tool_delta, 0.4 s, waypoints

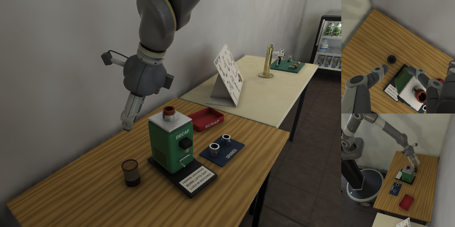R -118 300 509, -37 91 18, 20 -12 97, 49, tips 0 -38 176, 30 125 157, 0 35 178, -30 125 157. Camera 544, -3 51 86, 100 6 0

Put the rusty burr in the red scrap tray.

R477529438489519527501t500500500i500500500m500500500r500500500
